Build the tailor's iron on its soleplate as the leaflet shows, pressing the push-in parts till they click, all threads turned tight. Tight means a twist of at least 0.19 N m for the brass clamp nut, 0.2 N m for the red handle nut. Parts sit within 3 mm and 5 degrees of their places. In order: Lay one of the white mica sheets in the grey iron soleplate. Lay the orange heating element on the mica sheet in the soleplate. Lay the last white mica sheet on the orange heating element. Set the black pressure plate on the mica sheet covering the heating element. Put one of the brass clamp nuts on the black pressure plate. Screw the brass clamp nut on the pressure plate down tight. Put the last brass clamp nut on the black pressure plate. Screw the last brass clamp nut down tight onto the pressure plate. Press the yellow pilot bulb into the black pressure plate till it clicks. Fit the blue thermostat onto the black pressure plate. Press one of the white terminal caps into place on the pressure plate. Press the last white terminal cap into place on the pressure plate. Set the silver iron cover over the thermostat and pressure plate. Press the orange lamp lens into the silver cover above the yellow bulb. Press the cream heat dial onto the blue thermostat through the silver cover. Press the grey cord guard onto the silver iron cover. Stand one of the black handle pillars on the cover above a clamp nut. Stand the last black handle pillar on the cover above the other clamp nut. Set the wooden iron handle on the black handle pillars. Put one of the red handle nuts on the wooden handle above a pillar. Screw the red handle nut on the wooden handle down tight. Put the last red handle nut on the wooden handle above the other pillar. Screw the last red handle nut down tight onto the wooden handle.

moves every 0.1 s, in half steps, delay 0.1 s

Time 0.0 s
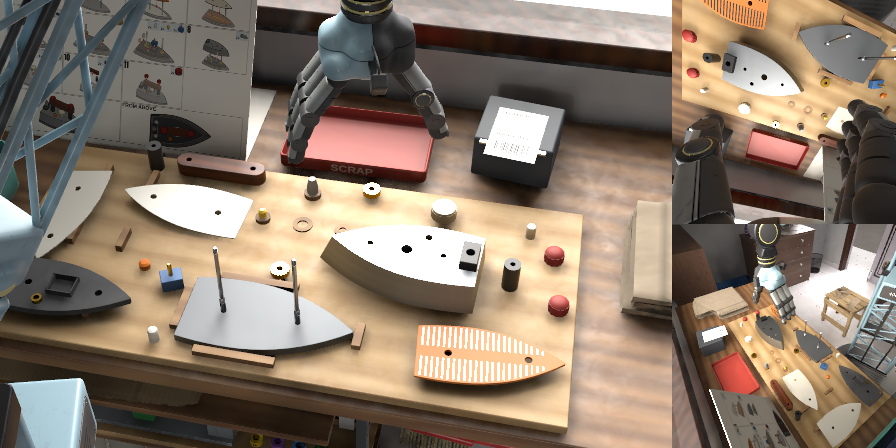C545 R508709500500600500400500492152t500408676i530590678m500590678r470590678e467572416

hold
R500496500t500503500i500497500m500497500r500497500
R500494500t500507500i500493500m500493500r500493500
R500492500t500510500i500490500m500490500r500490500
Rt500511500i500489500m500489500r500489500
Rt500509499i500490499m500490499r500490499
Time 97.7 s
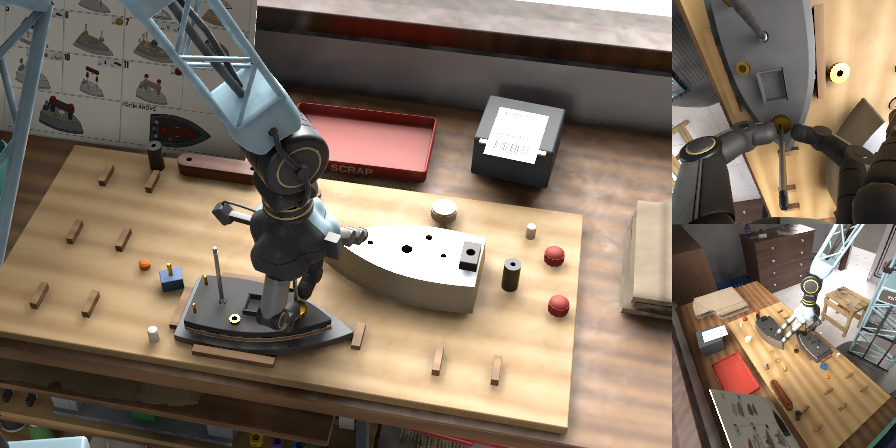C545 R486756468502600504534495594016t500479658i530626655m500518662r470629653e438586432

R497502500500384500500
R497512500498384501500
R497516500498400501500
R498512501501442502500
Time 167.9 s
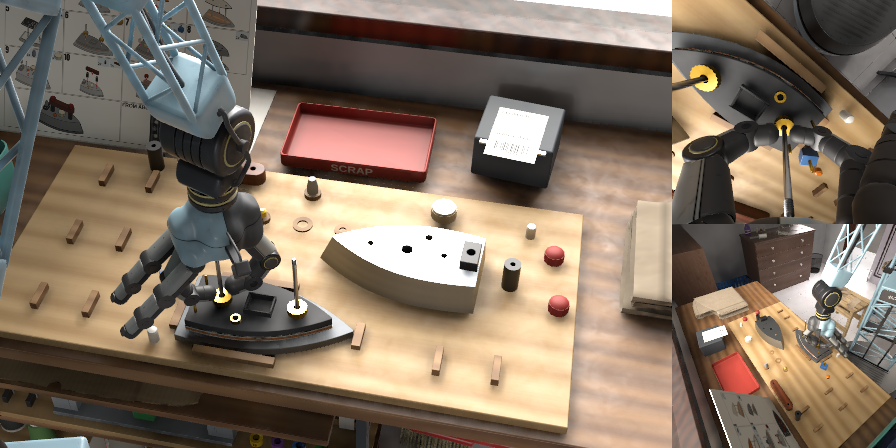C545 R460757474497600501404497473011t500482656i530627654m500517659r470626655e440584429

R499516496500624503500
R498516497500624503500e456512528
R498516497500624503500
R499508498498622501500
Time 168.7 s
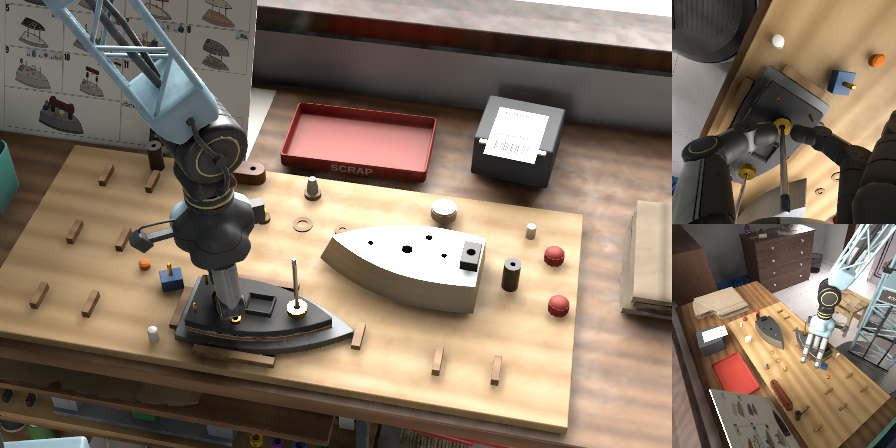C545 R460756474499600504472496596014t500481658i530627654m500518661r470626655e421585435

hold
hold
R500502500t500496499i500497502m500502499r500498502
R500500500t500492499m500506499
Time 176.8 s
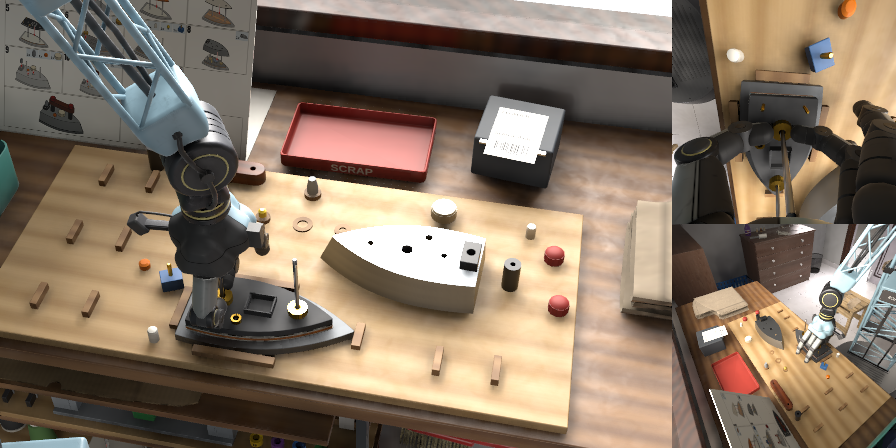C545 R461758474502600507523492597019t500475657i530595676m500518660r470595676e417587437

R500506500500524500500
R500506500500514500500
hold
hold
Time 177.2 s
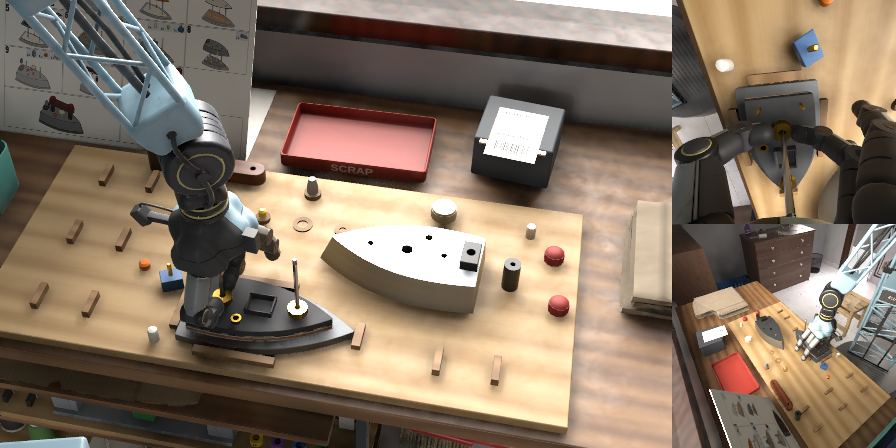C545 R461758474503600507536492593019t500475657i530594676m500518660r470595676e413588439

R503506500500512500500
R503506500500520500500
R502506499500532500500
R502506499500538500500
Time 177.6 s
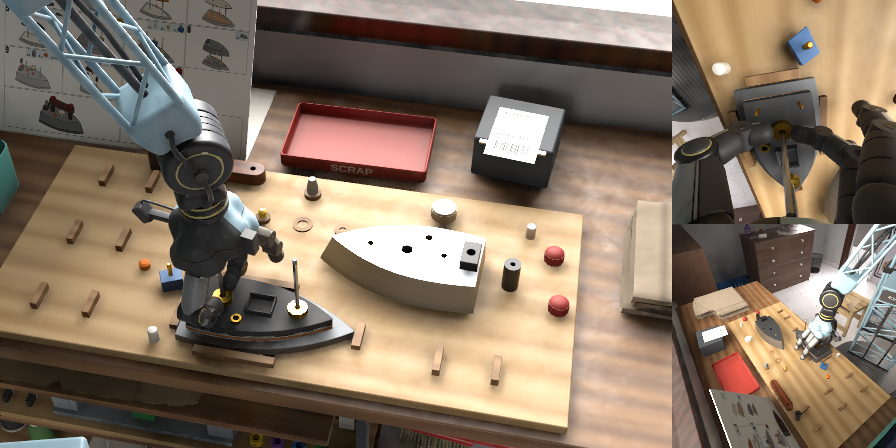C545 R461758474504600507543492590019t500475657i530594676m500518660r470595676e412588439

R502506499500536500500
R500506500500526500500
R498506501500516500500
hold
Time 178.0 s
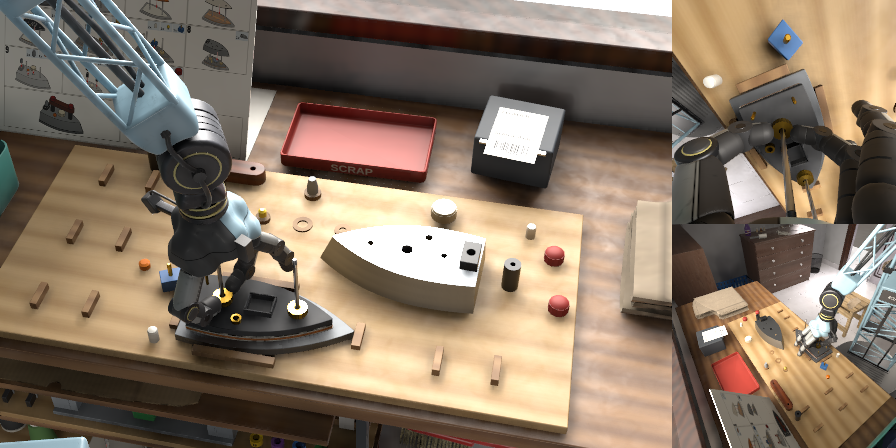C545 R461758474505600506560492579019t500476657i530594676m500518660r470595676e408590441

hold
Rt500515492m500476486
Rt500505498m500491496
Rt500499500m500499500
Rm500501500
Rt500499500
Rt500499500m500501500
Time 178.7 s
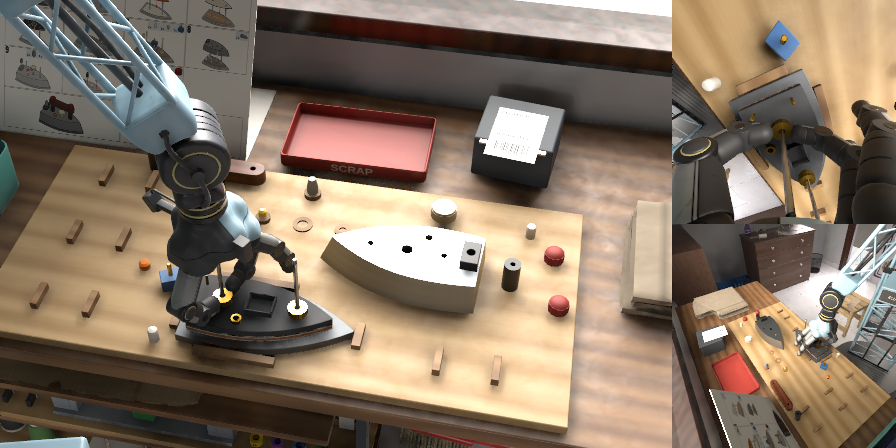C545 R461759474505600506562492578021t500474657i530594676m500518659r470595676e407590441

Rt500497500m500503500
Rt500495500i500510495m500507500r500510495
Rt500495501i500517491m500508501r500517491
Rt500498501i500517491m500505501r500517490
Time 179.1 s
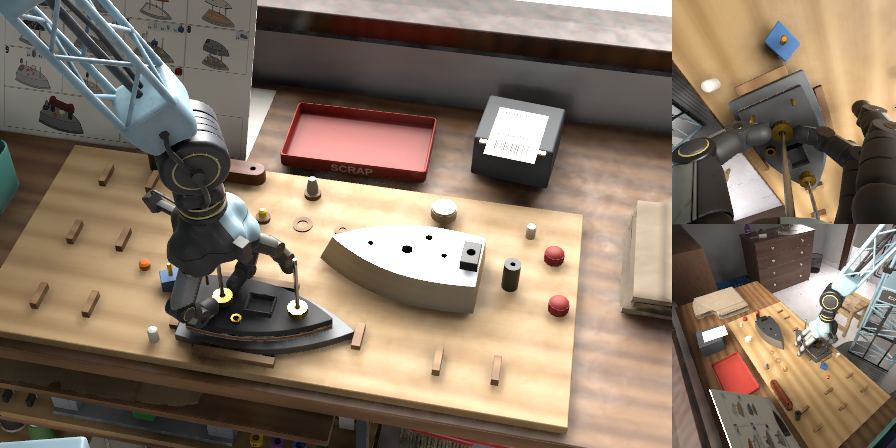C545 R461759474505600506562492578027t500472657i530596676m500522659r470597675e407590441

Rt500500501i500516490m500501501r500516489
Rt500501501i500515489m500499500r500514490
Ri500512491r500511492
Rt500502501r500507495
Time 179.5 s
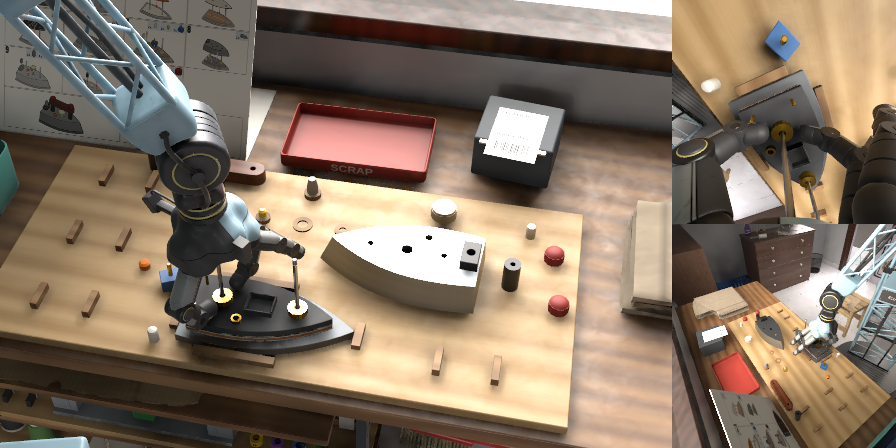C545 R461759474505600506562492578033t500470658i530617664m500526660r470618663e407590441

Ri500503497
hold
R500502500502492499500i500503497r500501499
R500500500502478499500
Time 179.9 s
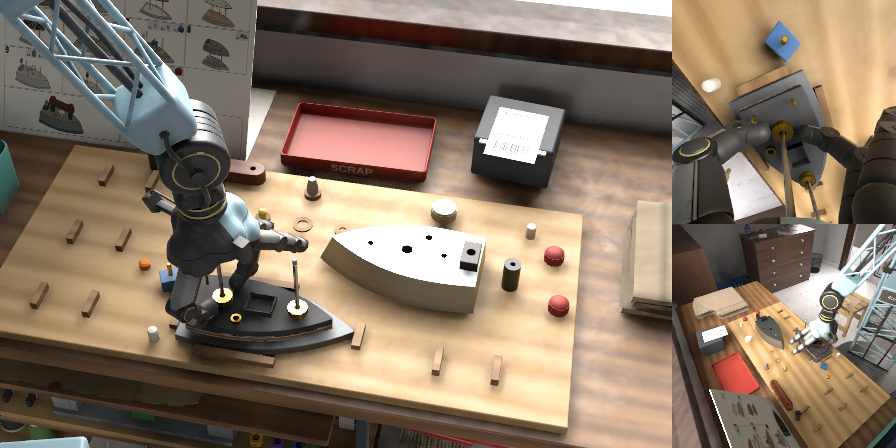C545 R461759474505600506562492578031t500472658i530622660m500526660r470624658e407590441

R500500500500454500500e533490490
R500500500500430500500t500499500
R498498501500416500500
R500498500500410500500
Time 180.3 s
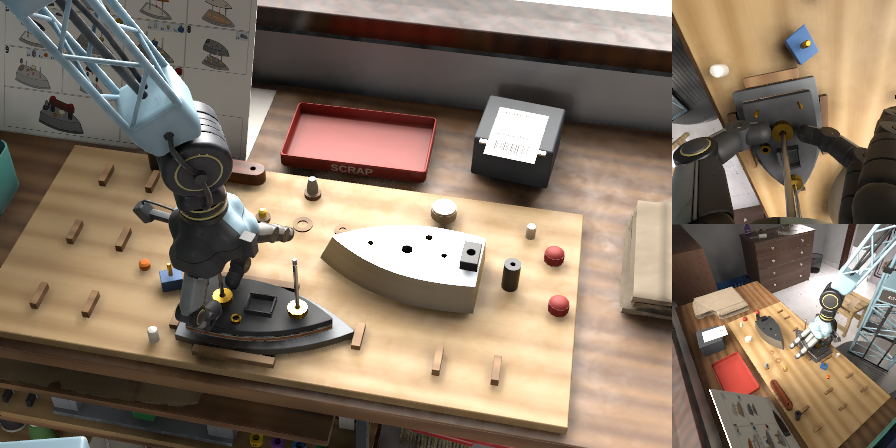C545 R461759474503600507537492593030t500472658i530622659m500526660r470624657e413588439

R498498501501420502500e553488480
R498498501501440502500t500501500
R500498500500464500500
R500498500500484500500
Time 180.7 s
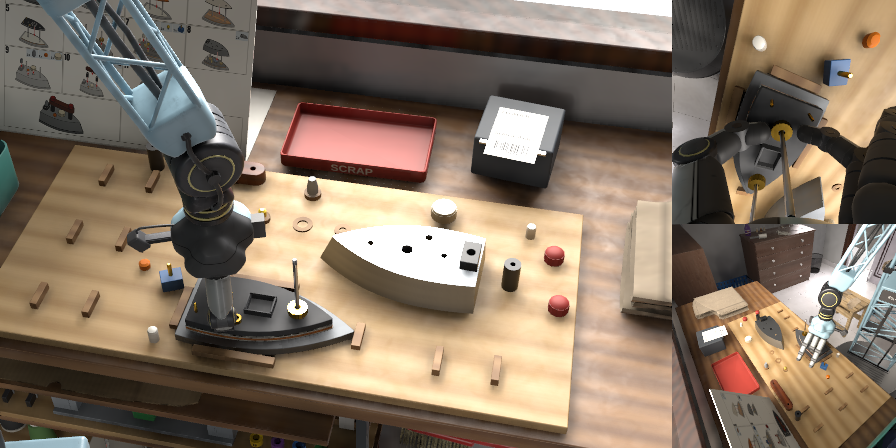C545 R460759474499600508483492598031t500472658i530622659m500526660r470624657e423586435

hold
hold
R503500500t500498500m500501500
R506500501
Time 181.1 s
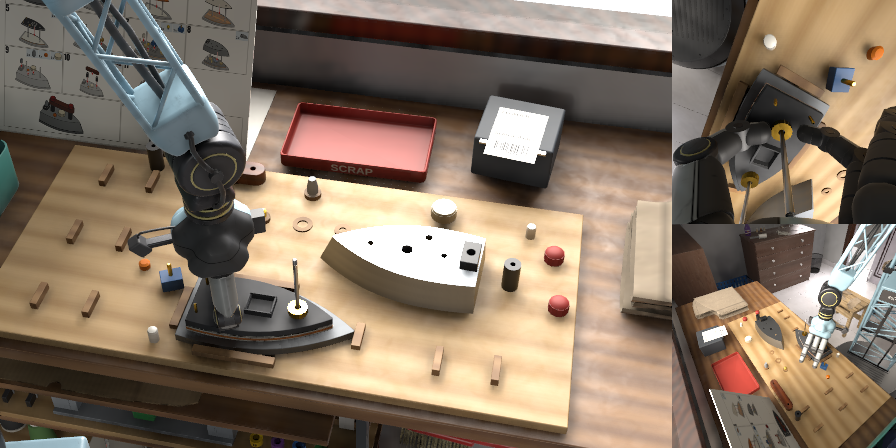C545 R460758474499600508476492597030t500473658i530622659m500526660r470624657e424585435

R506502501
R503504500t500498500
hold
R500504500t500497501
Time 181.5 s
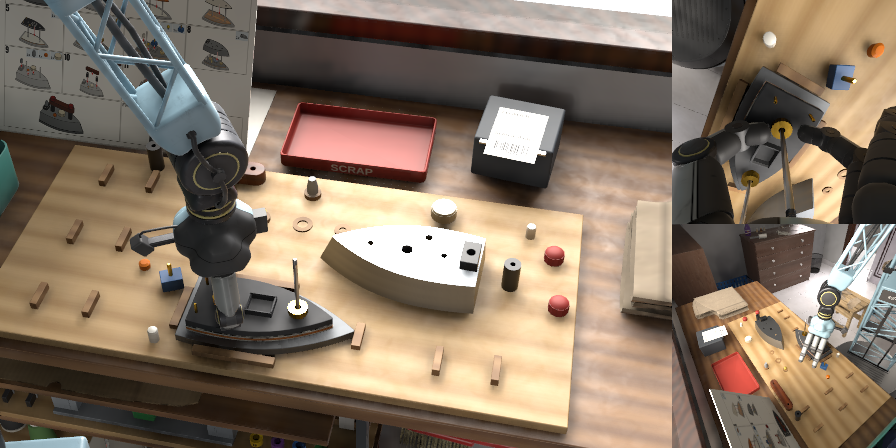C545 R461758474499600508477492597032t500472657i530622659m500527660r470624657e424585435

hold
hold
Rt500503502i500502498m500496500
Rt500504501m500495500
Rt500504501m500495500
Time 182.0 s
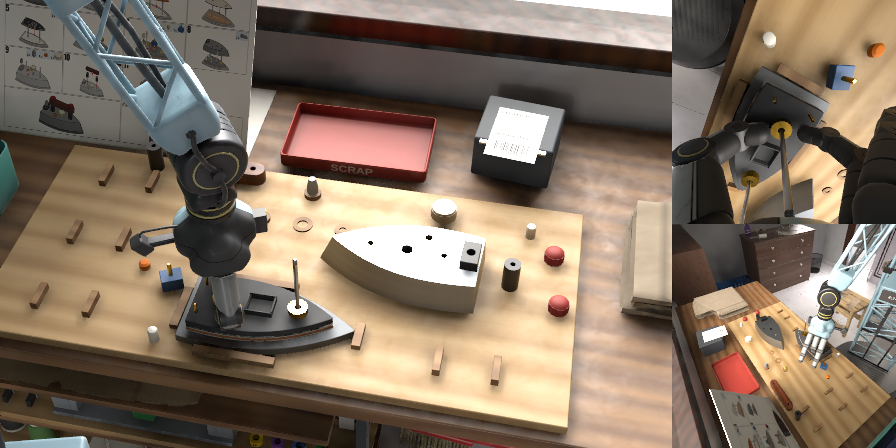C545 R461758474499600507477492597030t500472657i530622659m500525660r470624657e424585435

Rt500500501m500495500
Rt500498501m500495500
Rm500495500
Rm500498500
Rt500507497i500501499m500489494r500497502
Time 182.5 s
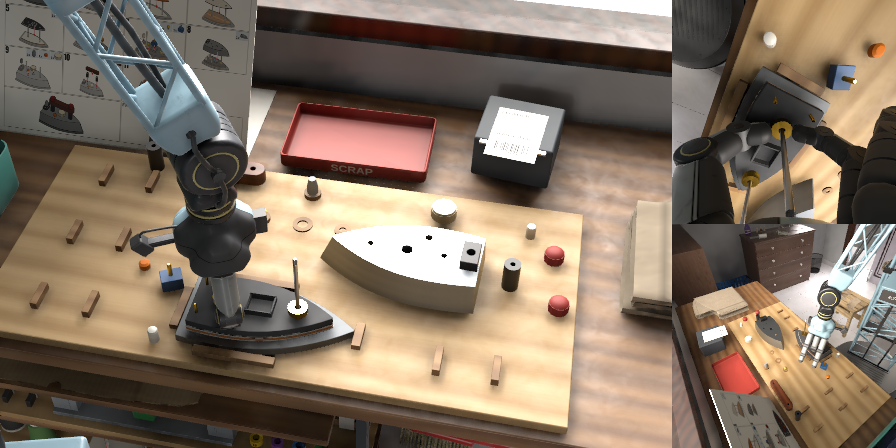C545 R461758474499600508477492597022t500473657i530621660m500519661r470624657e424585435

Rt500515494i500498502m500479487r500493506
Rt500520490i500494505m500471480r500493506
Ri500493506r500492506
Rt500520490i500492506m500470480r500492506
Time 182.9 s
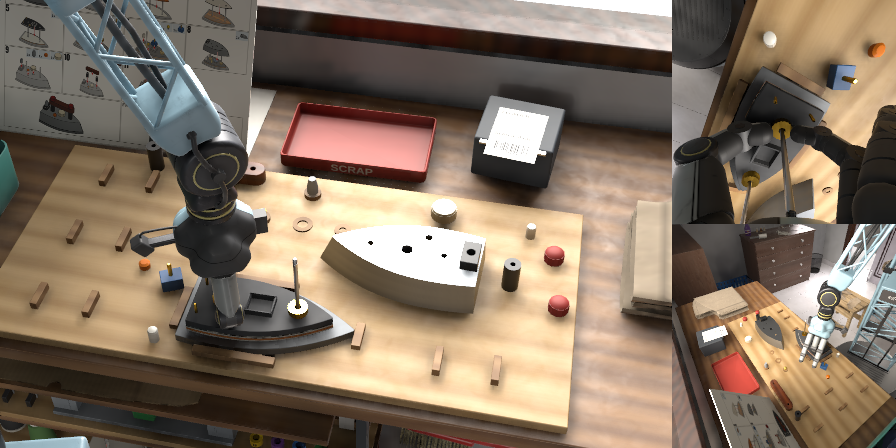C545 R461758474499600508477492597019t500475657i530618663m500518660r470618662e424585435

Ri500493505r500492506
Ri500496503r500492505
Rr500492505
R500504500500502500500r500492505
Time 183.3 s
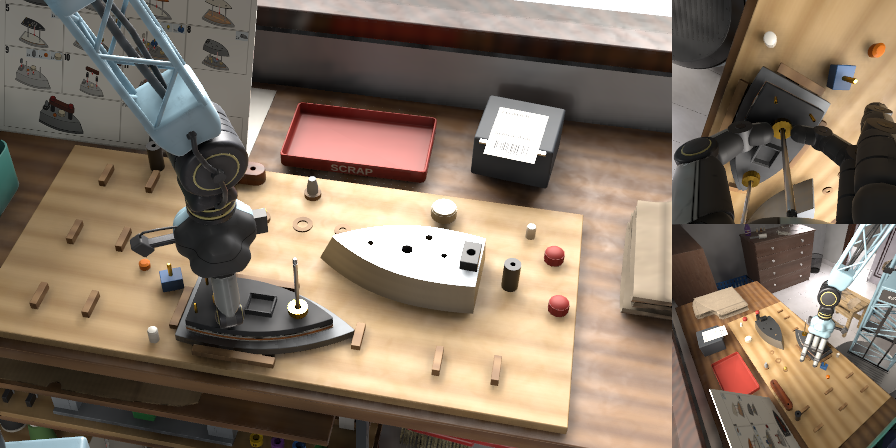C545 R461758474499600508477492597019t500475657i530608671m500518660r470608669e425585435

R500506500500508500500r500492505
R500506500500514500500r500492504
R501508502500526500500i500499500r500496502
R501508502500538500500r500497501
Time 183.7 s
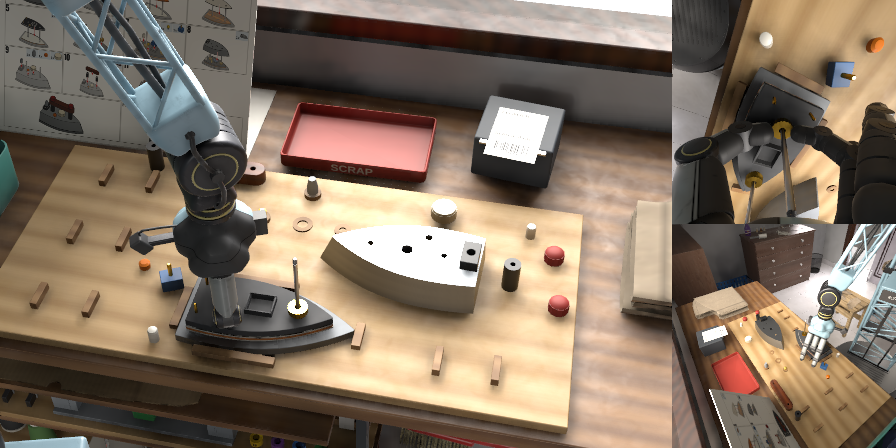C545 R461758474499600508483492598019t500476657i530608670m500518660r470599675e424586435

R498506501500548500500r500497501
R498506501500554500500i500496502
R498506501500552500500i500494504r500497501
R498506501500546500500
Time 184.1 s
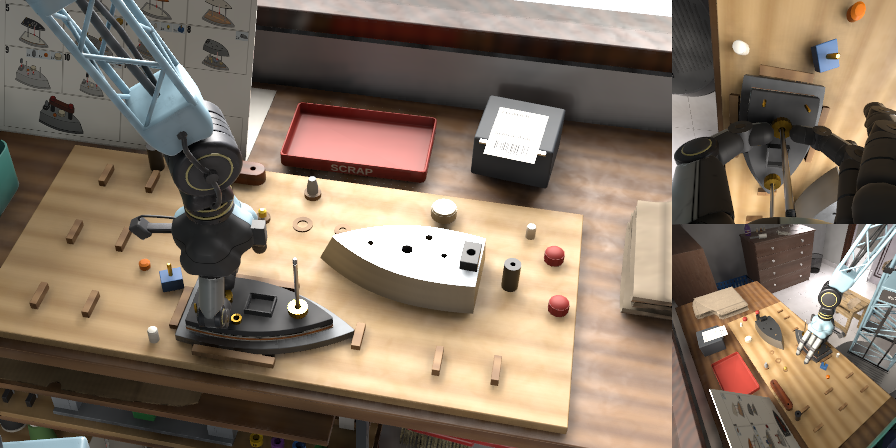C545 R462758474502600507515492599018t500476657i530605671m500517659r470596676e419587437

R497508502500536500500
R494508502500526500500t500520488i500499500m500470481
R494508502502516499500i500501499
hold
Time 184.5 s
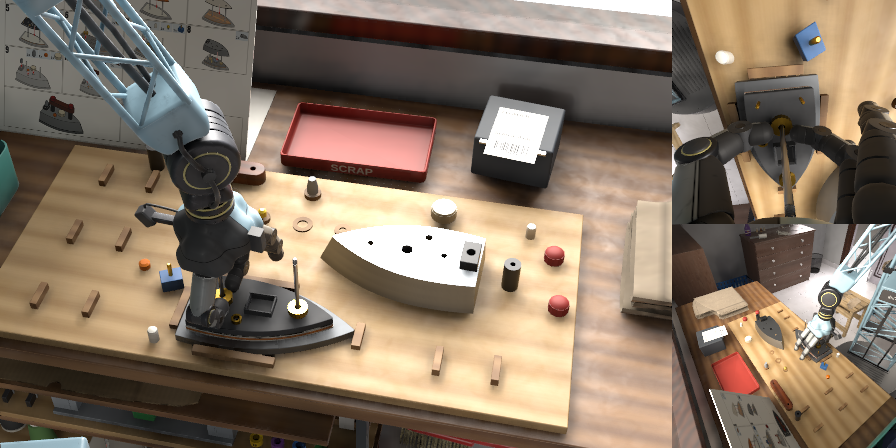C545 R462758474503600507535493594019t500475658i530601674m500517660r470594676e414588439

Ri500498501
hold
hold
R494508505501512502500
R494508505501522502500e481512512
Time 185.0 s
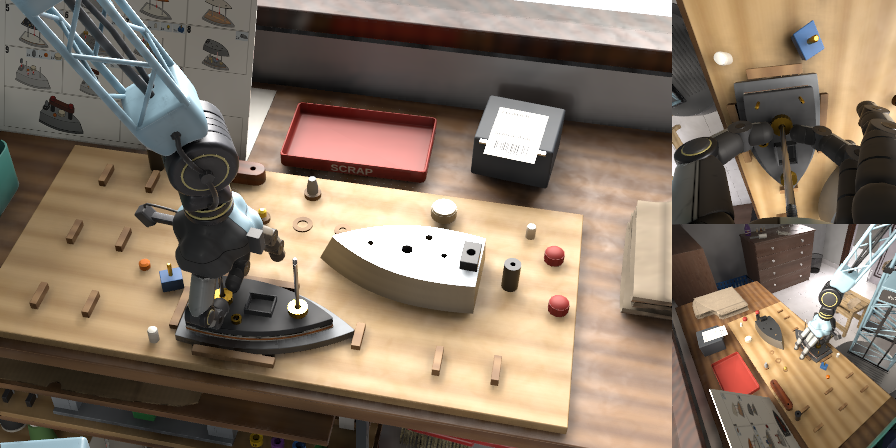C545 R462758473504600507536492593019t500475658i530600675m500517660r470594676e414587439

R492508506500532500500e469514516
R492508506499538498500i500499500m500470479e463516518
R490508507500534500500e469512516
R490508510500528500500e474512512
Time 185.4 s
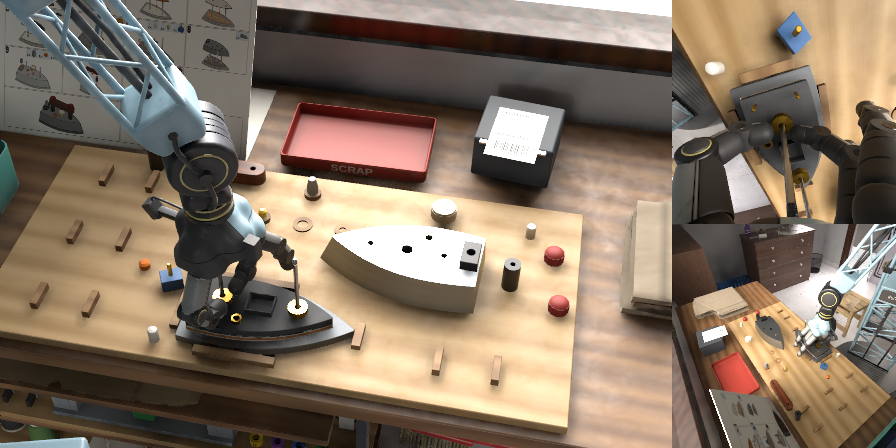C545 R463758473504600506554493584018t500475657i530599675m500516660r470594676e410589440

R488506511502518499500t500520489i500497501e483508508
Re488506507
hold
R491506512
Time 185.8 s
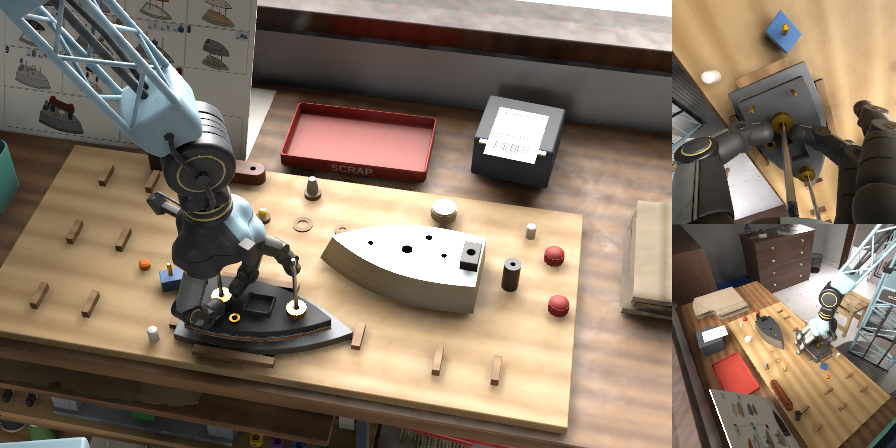C545 R463758472505600506561492579017t500475657i530596676m500516660r470594676e408590441

hold
Rt500510495m500484491
Rt500501500m500499500
Rt500499500m500501500
Rt500499500
Rt500499500m500501500
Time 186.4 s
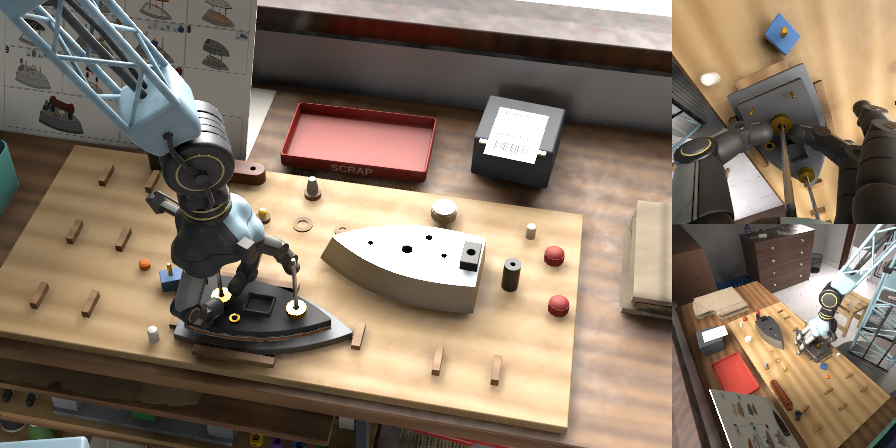C545 R462759473505600506561492578019t500474657i530596676m500516660r470594676e407590442

Rm500501500
Rt500496500i500502499m500505500r500502499
R501502502t500495500i500515492m500509499r500515492
Ri500517491r500517491
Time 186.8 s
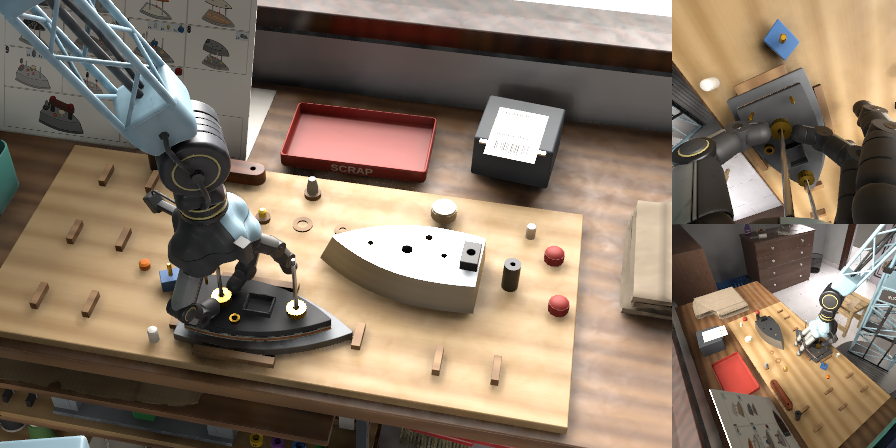C545 R461759474505600506562492578024t500472658i530596676m500519660r470594676e407590442

Ri500516490m500504500r500517490
Ri500515489r500515489
Rt500499501i500512490r500513490
Ri500510492r500510492
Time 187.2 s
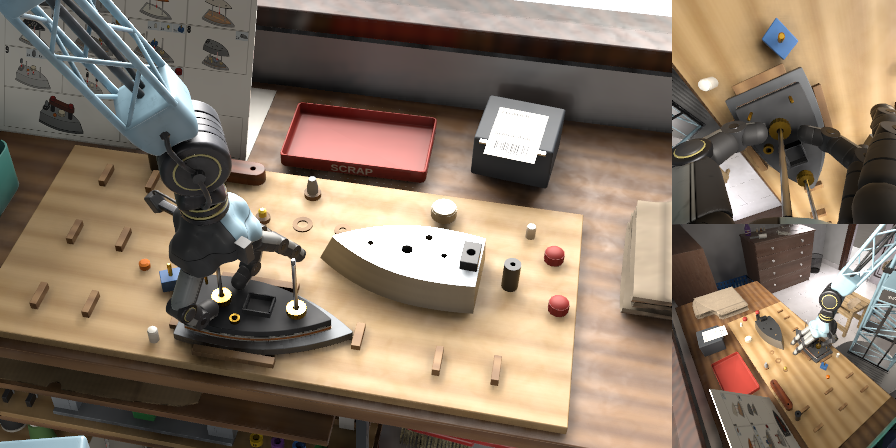C545 R462759474505600506562492578035t500468657i530614665m500526660r470614665e407590442

hold
Rt500500501r500503498
hold
Rt500501501r500501499
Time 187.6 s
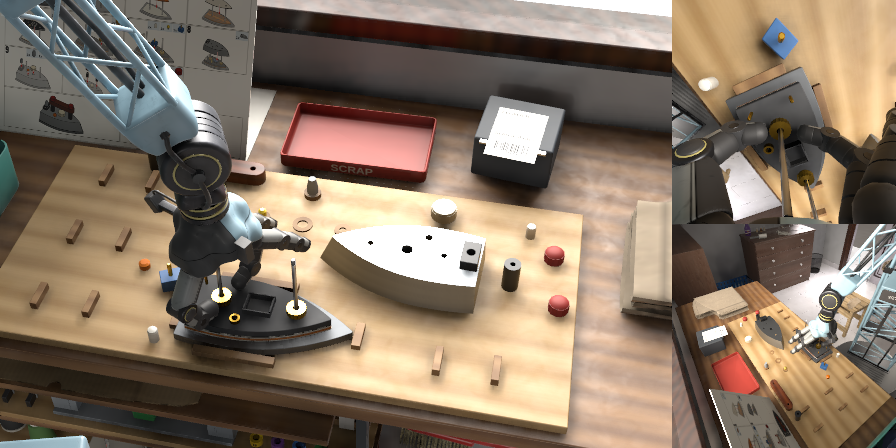C545 R462759474505600506562492578034t500468657i530624657m500526660r470624657e407590442

R500498500t500502501m500498500
R500484500t500506500m500496500
R498466501m500496500
R498436501t500505500
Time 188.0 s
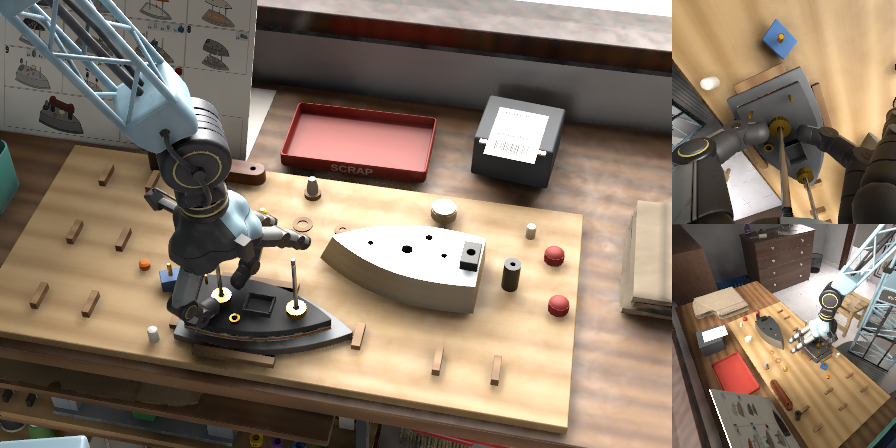C545 R462757474505600506562492578029t500471658i530624657m500524660r470624657e406590441

R498416501t500504500
R500404500t500500499m500497499r500500501
R501408502498502501500t500504497i500495504m500490496r500496504e455466444
R505428516498510501500t500501500i500501500m500500501r500500501e457484467
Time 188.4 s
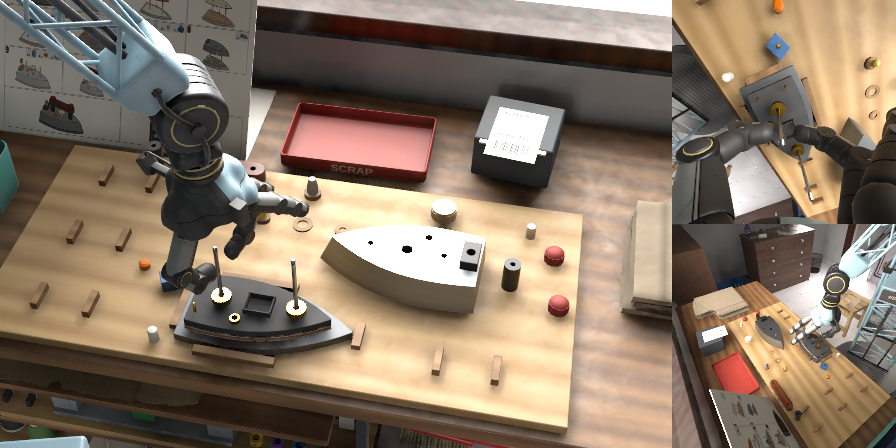C545 R461741474505600507562491578023t500475658i530624657m500521660r470625657e400582431

R507452535497520500500i500501499m500502501
R514482562496534501500m500505502
R520506583497546502500
R524530598498556504500r500501498e507564582
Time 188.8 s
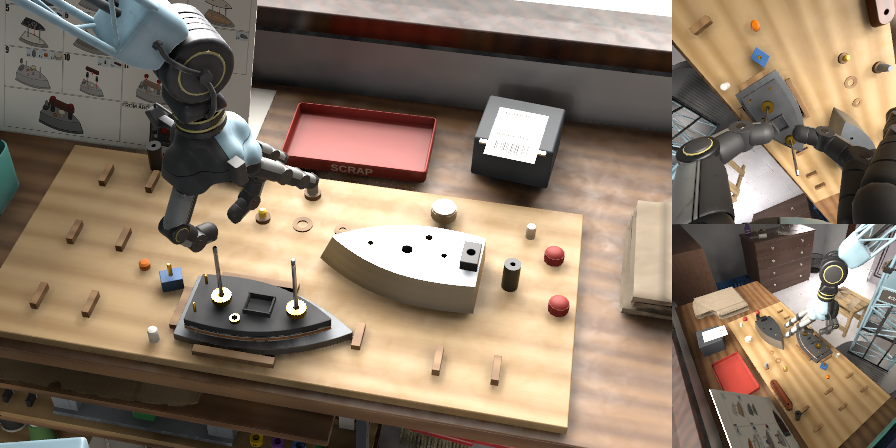C545 R463732482505600504575493566022t500476658i530624657m500521660r470623658e392582429

R524544602498560504500e530564580
R526554604499562506500r500503497e528576584
R524562602501560504500r500503497
R518562594501554504500r500503497
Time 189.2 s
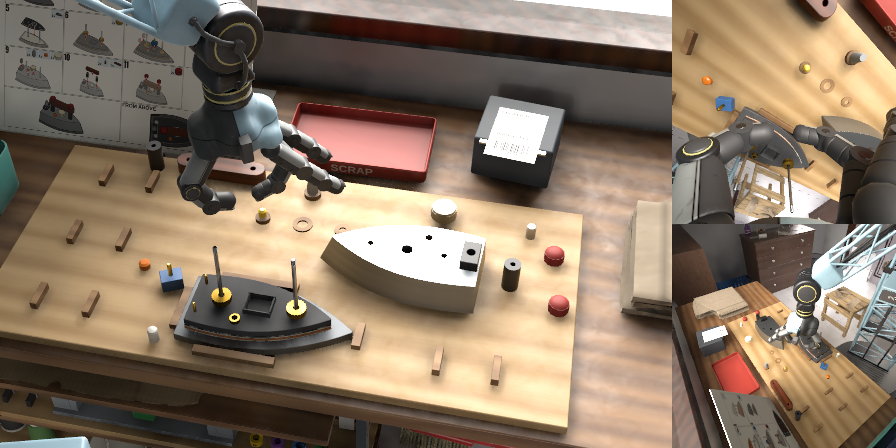C545 R468741503503600500595497530022t500476658i530624657m500521660r470621660e394596446

R519558581502548503500r500503497
R516548561502536503500r500503497
R510540543503524500500r500503497
R504522522503512500500
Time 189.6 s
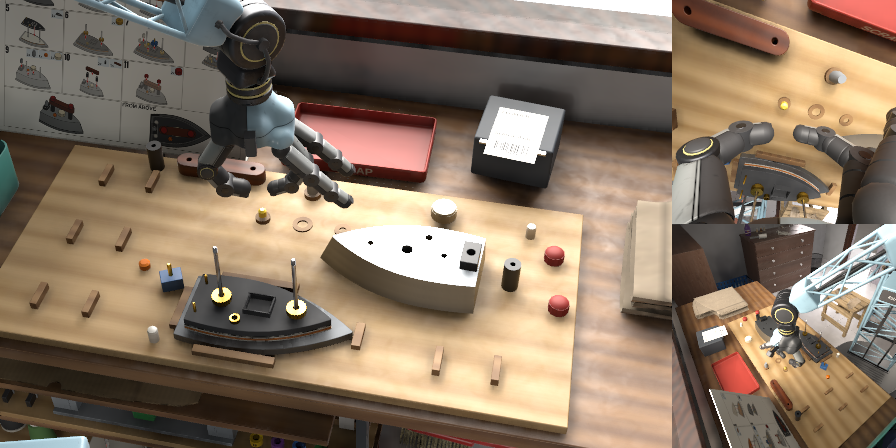C545 R471752517501600499600499500022t500476658i530624657m500521660r470619662e396614461

Rr500503497
Rr500506494
hold
R500500500500500500500
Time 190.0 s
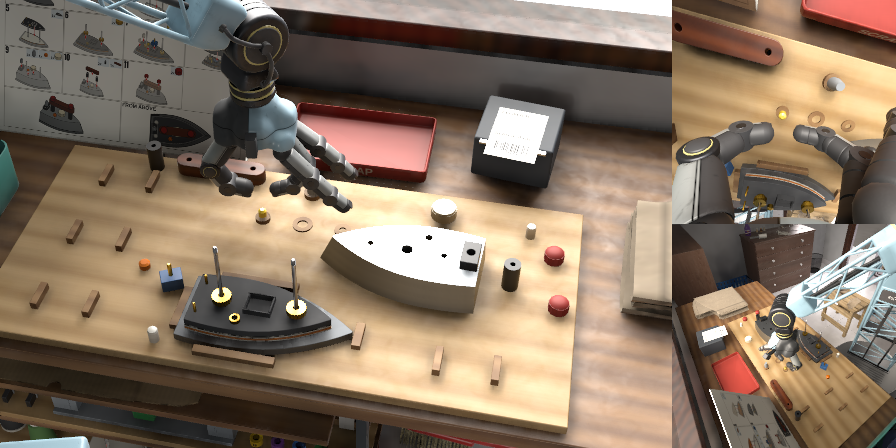C545 R472754519501600500600499496022t500476658i530624657m500521660r470618663e397617463

hold
hold
R500514500
R502528499
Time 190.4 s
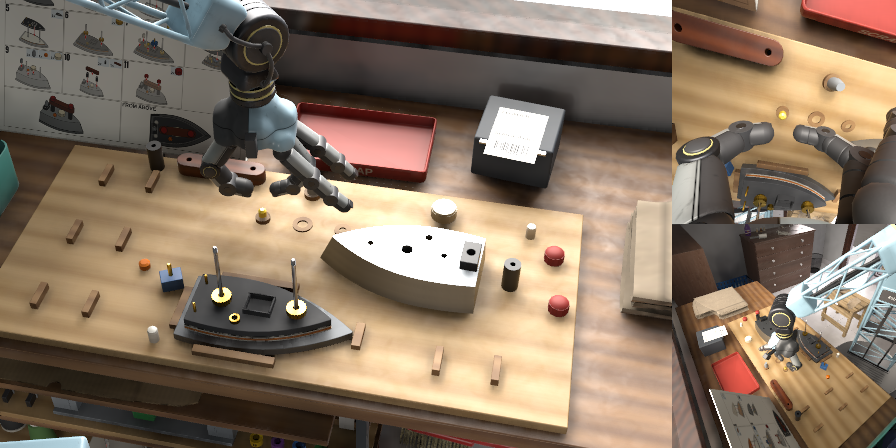C545 R472754519501600500600499496022t500476658i530624657m500521660r470619662e397617463

R502540499
R500540500
R497532500
R500520500e496516508
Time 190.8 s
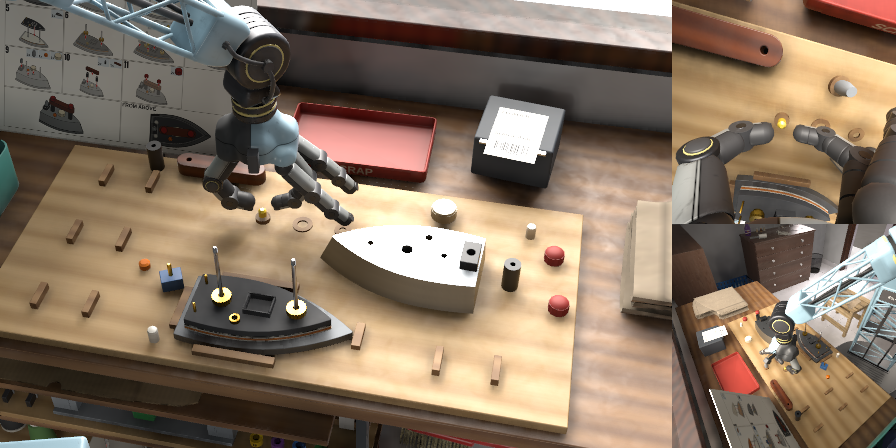C545 R472762519501600500600499496022t500476658i530624657m500521660r470619662e398621465

R500508500e496510505
hold
hold
hold
Rt500504500m500497500
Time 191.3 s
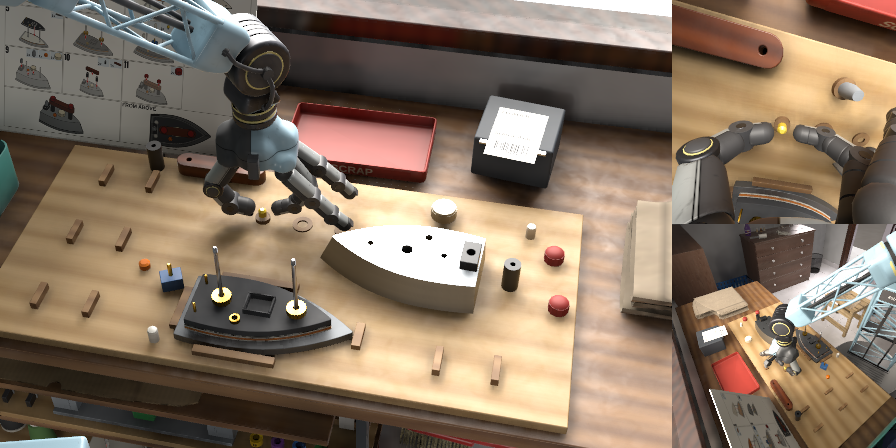C545 R472763519501600500600499496022t500476658i530624657m500521660r470619662e398623466

Rt500505500m500495500
Rt500505500
Rt500504500m500495500
Rt500503500m500495500
